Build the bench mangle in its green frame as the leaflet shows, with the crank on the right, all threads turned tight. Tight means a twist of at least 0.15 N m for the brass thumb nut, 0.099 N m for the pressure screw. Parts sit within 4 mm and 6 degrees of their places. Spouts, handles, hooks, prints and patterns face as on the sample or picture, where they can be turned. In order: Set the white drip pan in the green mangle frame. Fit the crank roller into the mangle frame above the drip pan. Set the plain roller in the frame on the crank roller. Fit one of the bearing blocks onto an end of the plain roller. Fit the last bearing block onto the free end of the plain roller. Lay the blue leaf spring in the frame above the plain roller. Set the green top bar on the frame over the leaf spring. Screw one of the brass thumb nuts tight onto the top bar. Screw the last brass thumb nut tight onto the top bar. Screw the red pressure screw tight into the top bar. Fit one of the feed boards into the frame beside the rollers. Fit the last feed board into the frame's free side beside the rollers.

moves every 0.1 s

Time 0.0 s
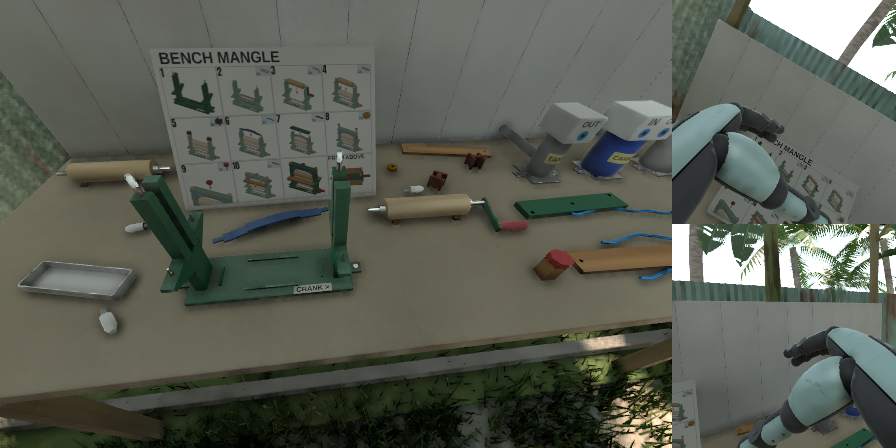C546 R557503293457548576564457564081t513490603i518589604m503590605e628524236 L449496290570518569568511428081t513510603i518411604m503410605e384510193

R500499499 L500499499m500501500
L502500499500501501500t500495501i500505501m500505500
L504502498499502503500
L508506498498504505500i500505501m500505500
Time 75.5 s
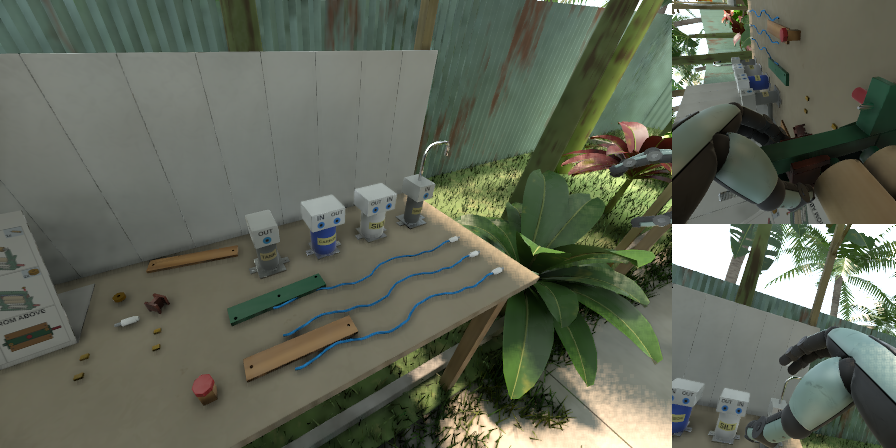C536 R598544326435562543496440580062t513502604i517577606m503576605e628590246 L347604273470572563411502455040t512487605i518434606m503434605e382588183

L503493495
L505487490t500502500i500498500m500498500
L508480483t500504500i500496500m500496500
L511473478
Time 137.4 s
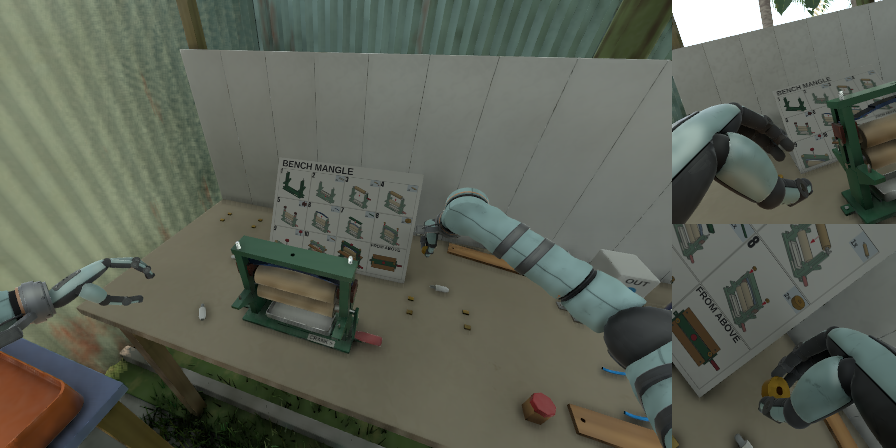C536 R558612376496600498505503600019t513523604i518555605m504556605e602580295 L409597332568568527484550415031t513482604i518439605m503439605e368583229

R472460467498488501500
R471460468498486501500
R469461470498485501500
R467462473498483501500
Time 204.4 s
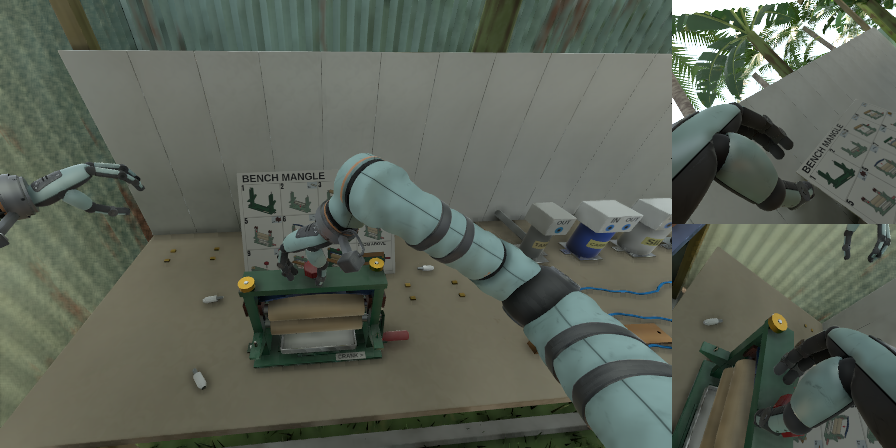C536 R487584326500600500406500533036t511513605i518562605m503562605e572576309 L407562352553571548454571446036t513485604i518436605m503437605e370573252

R519499503t503504500
R523500527499499500500t500501500
R517499538
R507501539500499500500
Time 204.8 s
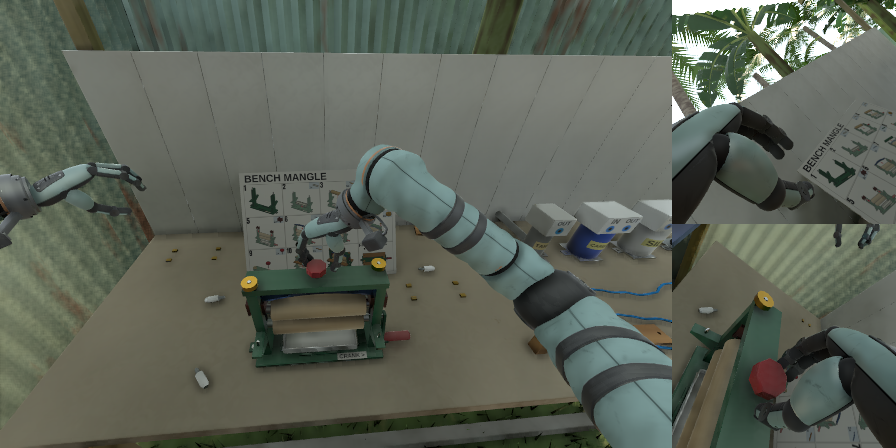C536 R494584334500600499405500532037t513517605i519568605m504565606e577577308 L408562352553570548454571446036t513485604i518436605m503437605e372573253

R495500520i499493500m500496499
R482499494501499500500m500499500
R480498472i500499500e487502502
R486497458501499500500e496504500
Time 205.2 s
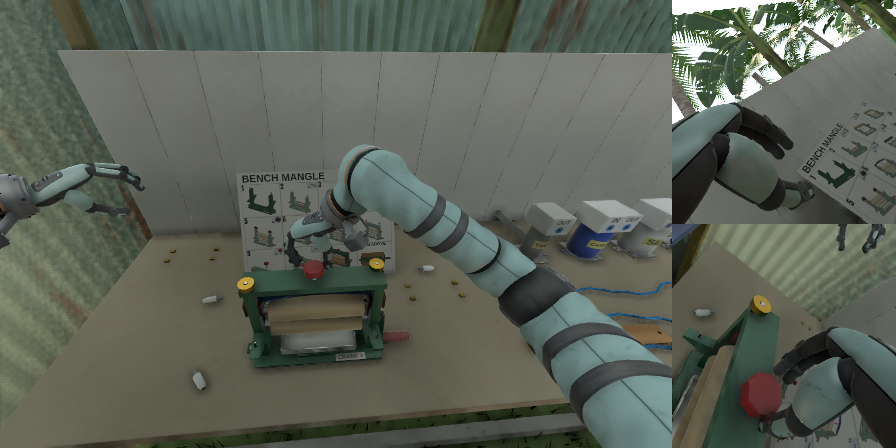C536 R488585332500600500405500530041t505508604i518562605m503562605e571576308 L407562352552571548454571446036t513485604i518436605m503437605e370573252

R497498460
R510498477500499500500t508511500
R519499503499499500500t502504500
R522499528499499500500t500501500
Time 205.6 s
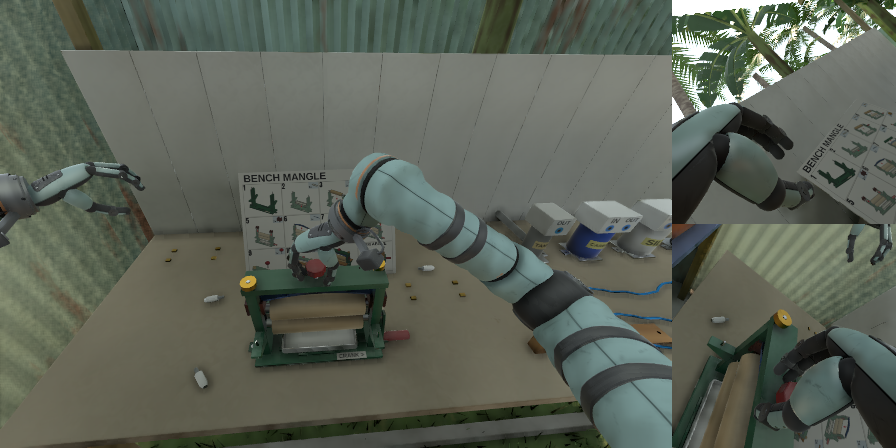C536 R491584326500600500404500529032t513517605i518562605m504562606e576577308 L408562352553570548454571446036t513485604i518436605m503437605e371573253

R515500539499499500500
R505501539500499500500m499491498e487501502
R494500520i499493500e482501503
R483499493501499500500m500499500e483500503
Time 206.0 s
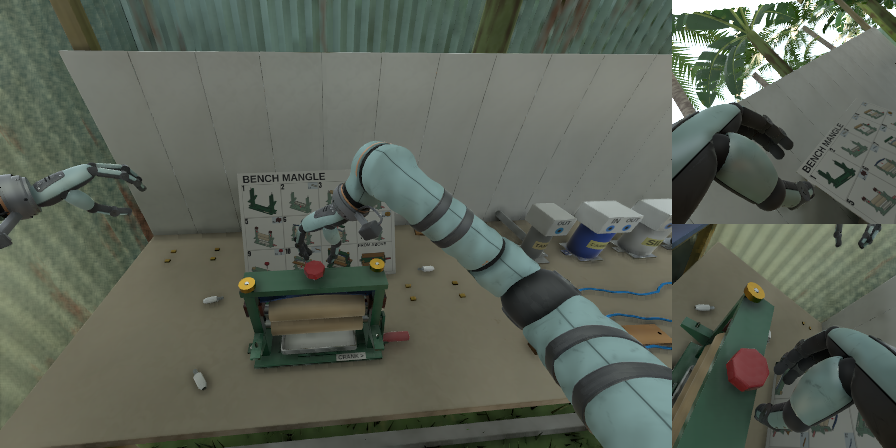C536 R492585340499600499404500527033t513517605i518562605m503562605e572577308 L408562352552571548454570446036t513485604i518436605m503437605e371573252

R481498471i500499500e491501502
R487497457i500501500e499502500
R499498461500499500500t508505500i500501500
R511498477t509511500
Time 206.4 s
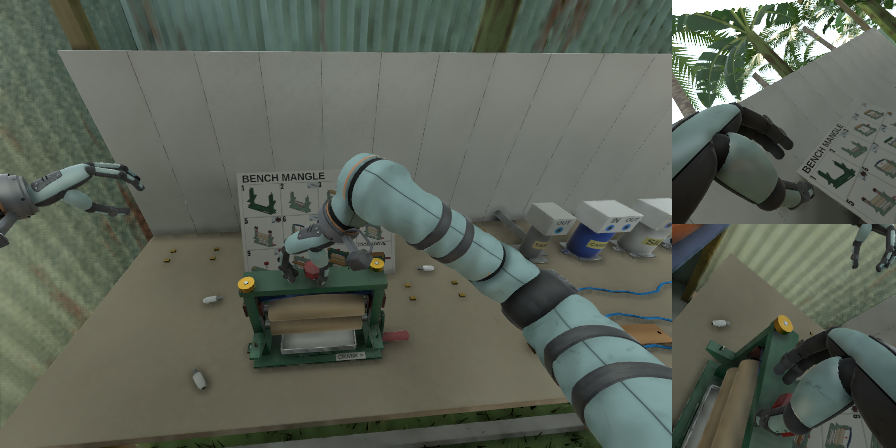C536 R488585325500600501403500525035t512515605i518562606m503562605e572577309 L407562352553570548454571446036t513485604i518436605m503437605e371573252

R519499504499499500500t503504500
R520500529499498501500t500501500
R513500539
R504500539
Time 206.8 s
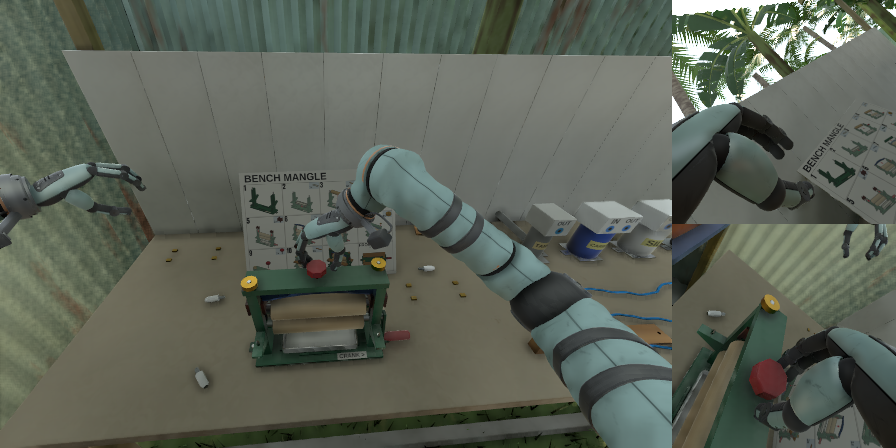C536 R494585335499600500403499523037t513517605i519568606m504565606e576578308 L408562352553570548454571446036t513485604i518436605m503437605e372573253

R493500520500499499500i499493499e481499504
R483499493
R482497470501499500500i500499500
R489497456
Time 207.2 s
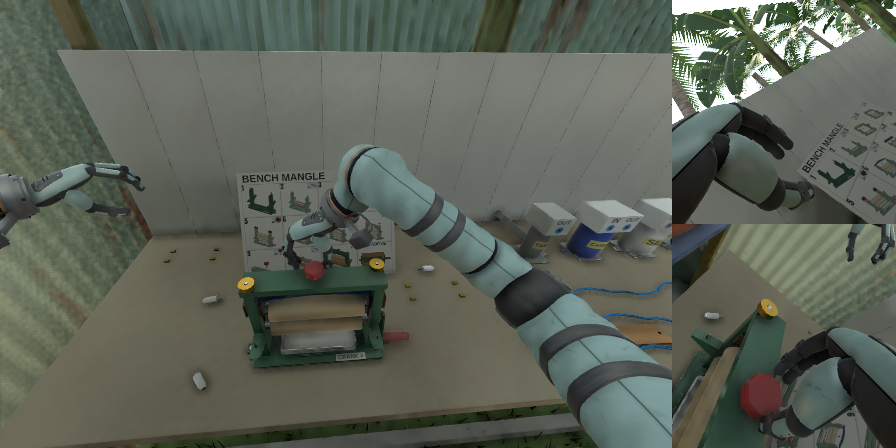C536 R487585332500600500402500522042t504507604i518562605m504562606e570577308 L407562352553571547454571446036t513485604i518436605m503437605e370573252

R501498460
R512498478500499500500t508512500
R518499505t502504500
R519500530499499500500e504504498
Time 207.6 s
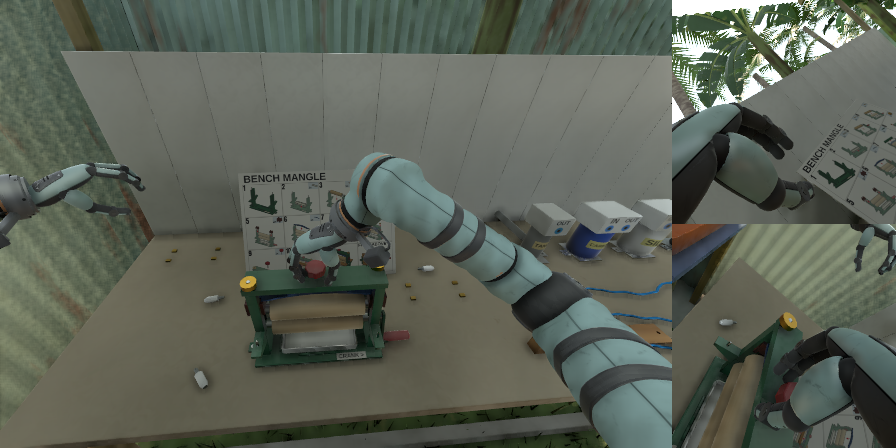C536 R492585326500600500402500521032t513517604i518562605m504562606e576578308 L408562352553570548454571446036t513485604i518436605m503437605e371573253

R512500540t499499500e493502501
R502501539500499500500m499492498
R492500519i499493499
R484498492501499500500
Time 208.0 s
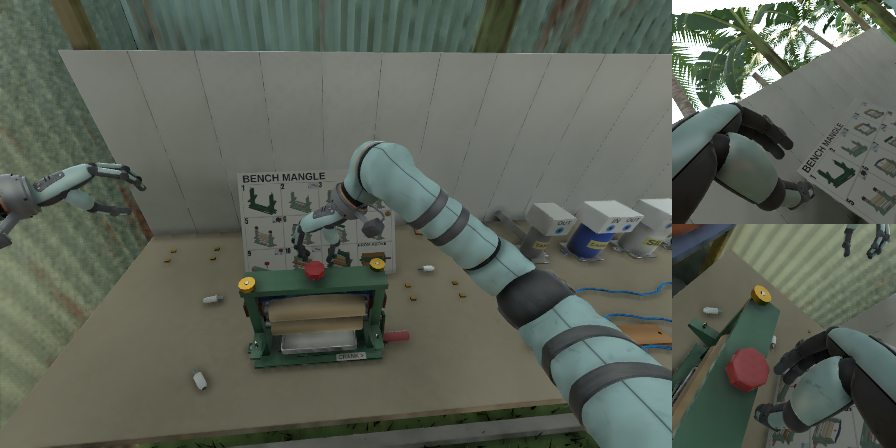C536 R490585339500600499402500519033t513517605i518562605m503562605e571577308 L408562352552571547454570446036t513485604i518436605m503437605e371573252

R484497469i499500500
R491498456501499500500i500501500
R502498461t507506500e509505497
R512499479499499500500t508511500e513506496
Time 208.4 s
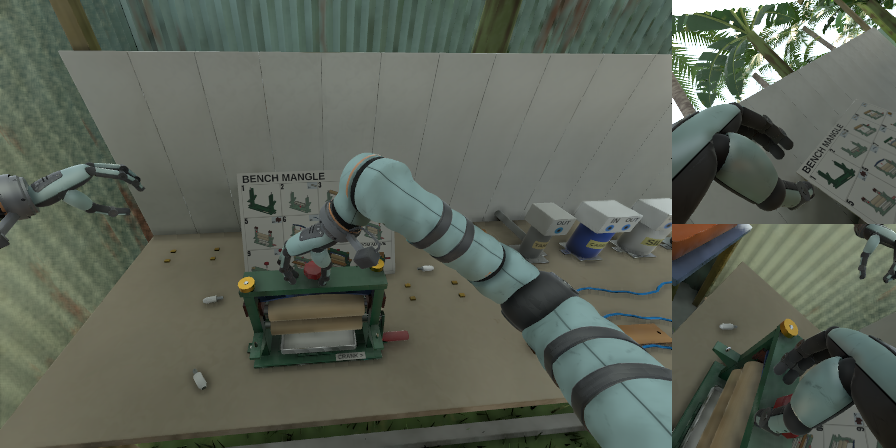C536 R489585325500600501401500517035t512515604i518562605m503562605e572578308 L407562352553570548454571446036t513485604i518436605m503437605e371573252

R518499506499499500500t503504500e512503497
R518499531t501501500e504501499
R510500540500499500500t499499500
R501501539m499492499
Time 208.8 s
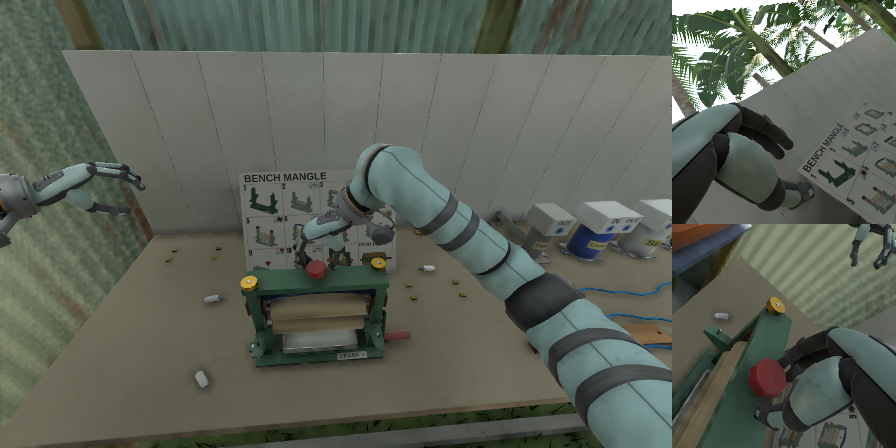C536 R494585337500600499401500515035t513517604i518566605m504563605e575578308 L408562352553570548454571446036t513485604i518436605m503437605e371573253

R497500525500499500500i499493500
R498498509m500499500
Ri500499500
Rm500501500
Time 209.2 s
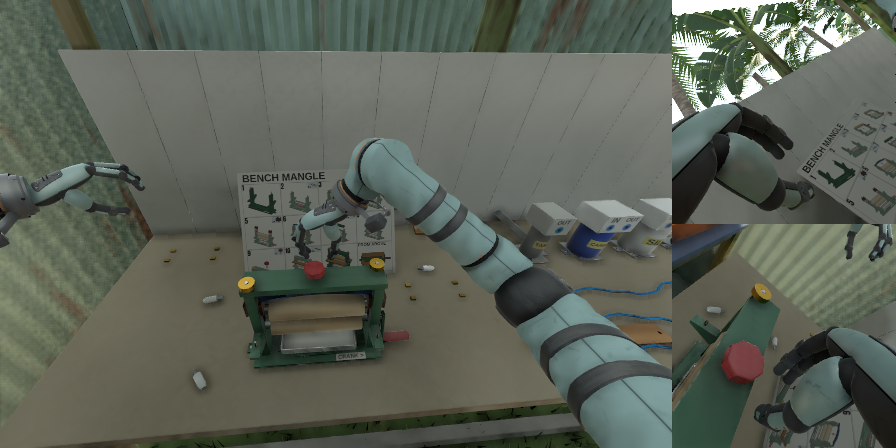C536 R492585341500600499401500514033t513516604i518561605m503562605e570577309 L408562352553571548454571446036t513485604i518436605m503437605e371573252

hold
hold
hold
R503499500
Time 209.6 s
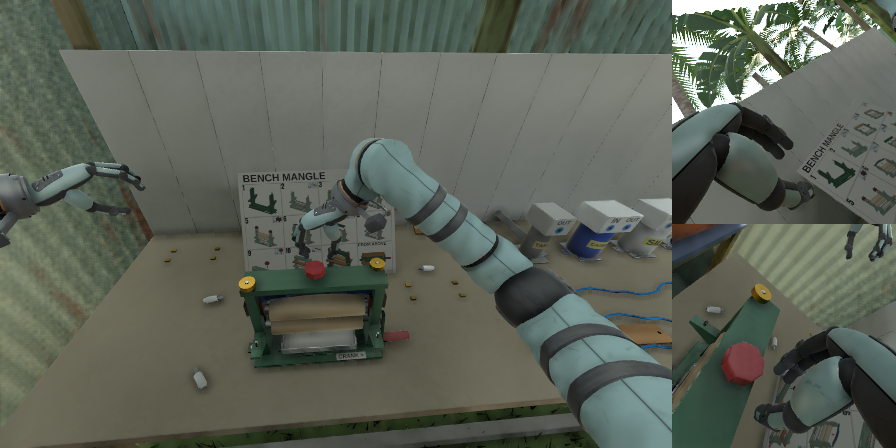C536 R492585341500600499401500514033t513516604i518562605m503563605e570577309 L408562352553571548454571446036t513485604i518436605m503437605e371573252

hold
hold
R499498497
R492498488
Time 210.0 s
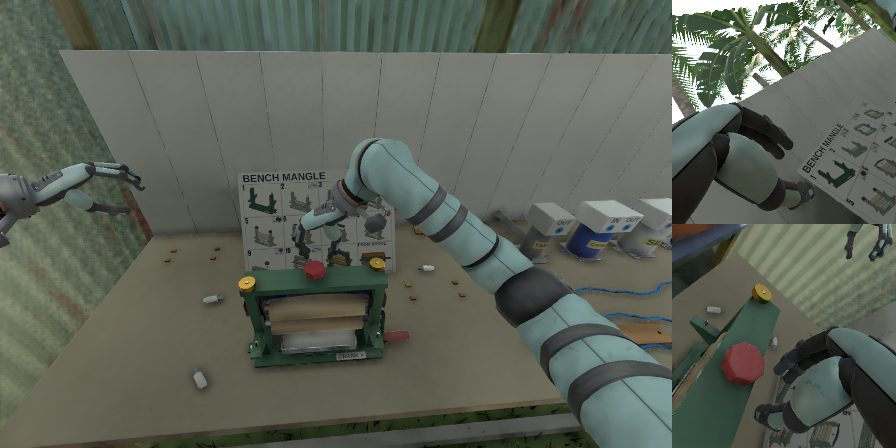C536 R491585341500600499401500514033t513516604i518562605m503563605e570577309 L408562352553571548454571446036t513485604i518436605m503437605e371573252

R485499476
R489499463
R498498457e507506497
R508498467t510509500
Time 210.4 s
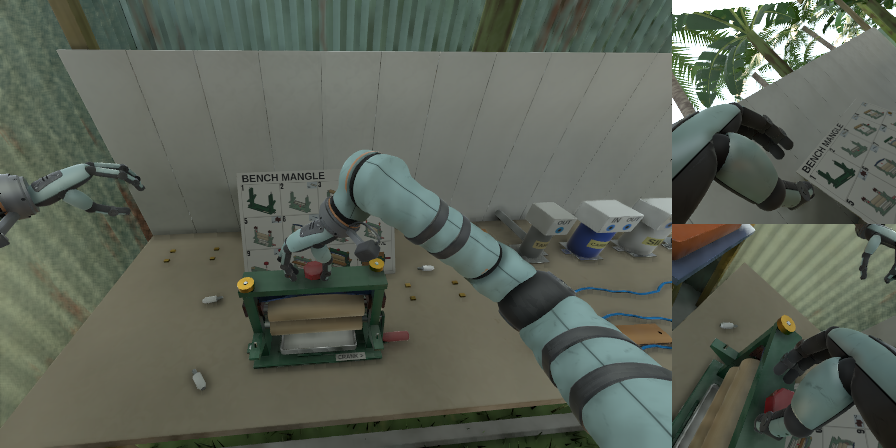C536 R488585326500600500401500514037t510513604i518562605m503563605e571578308 L407562352553571548454571446036t513485604i518436605m503437605e370573252

R516498488t506508500
R518499516t502503500
R515499537t499500500
R506500542m499495500
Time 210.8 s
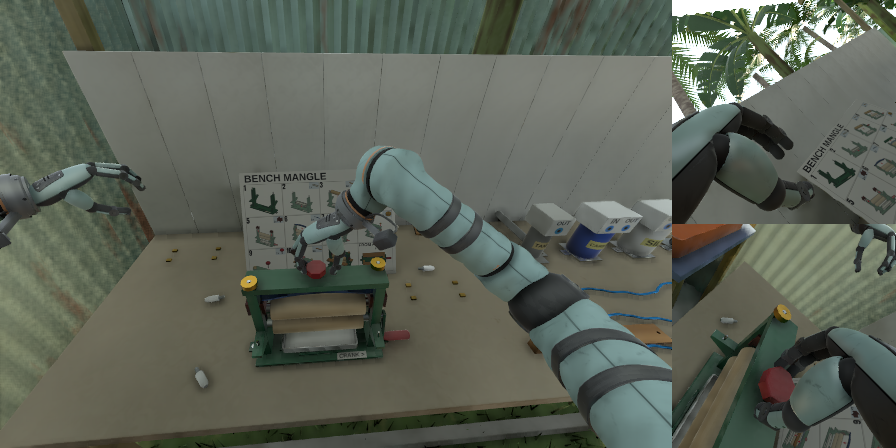C536 R494585332499600499401499513038t514517604i520567606m504570606e576578309 L408562352553570548454571446036t513485604i518436605m503437605e371573253

R497501535m499491499
R488500509i498494499m500497500e481500503
R484498482
R488497462i499500500
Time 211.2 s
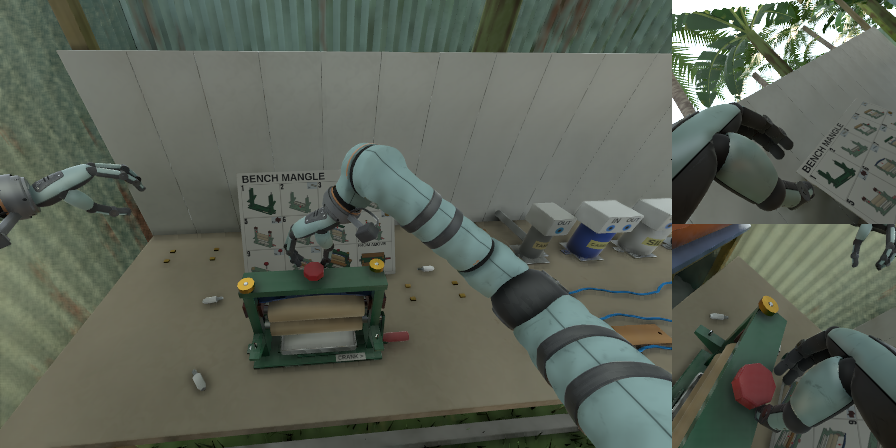C536 R488585335500600500401500514034t507515604i517561605m503562605e569578308 L408562352552571547454570446036t513485604i518436605m503437605e371573252

R497497455501500500500i500501500m500501500
R507497465t513503502
R516497485t517509501
R518499515t505504500e508504497
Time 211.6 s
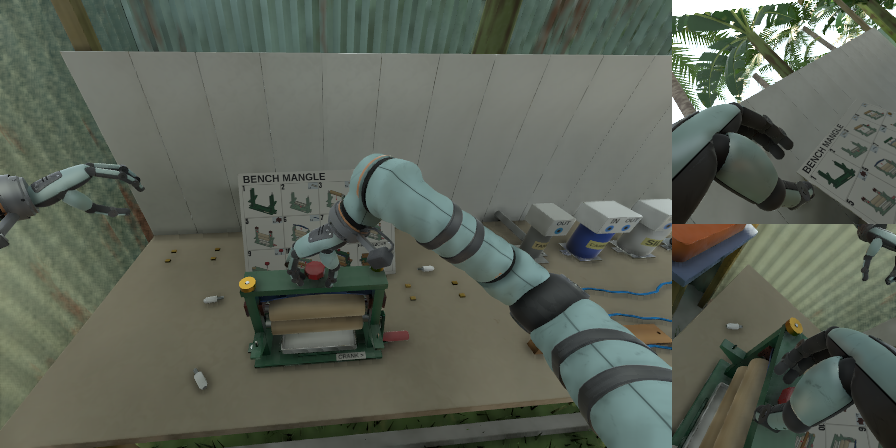C536 R492585326500600500401500514034t514516605i518562605m504563605e575578308 L408562352553570548454571446036t513485604i518436605m503437605e371573253

R514500536t500501500e497502500
R505501540e489498503
R498501533i499498500m497490498e485495505
R496501506i498493500m499495499e493499502
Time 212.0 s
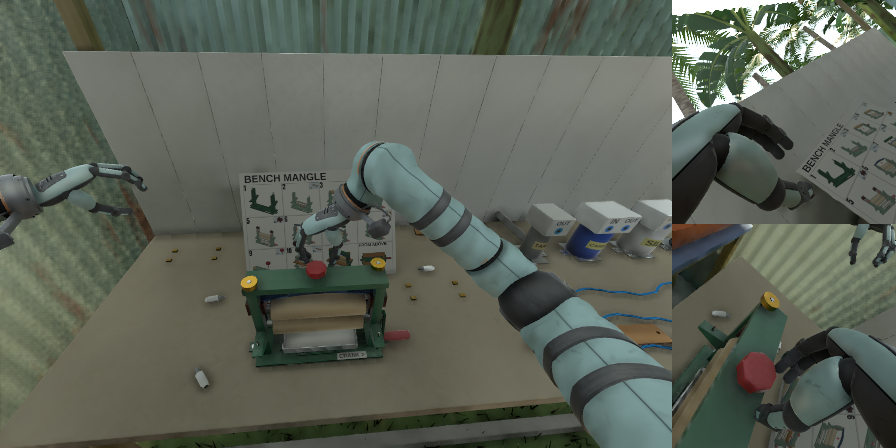C536 R492585338500600499401500514034t513516605i518563605m503562605e572578308 L408562353553571547454570446036t513485604i518436605m503437605e371573253

R497499480i499498500m500499500e501503499
R499497477
hold
R500497496i501498500
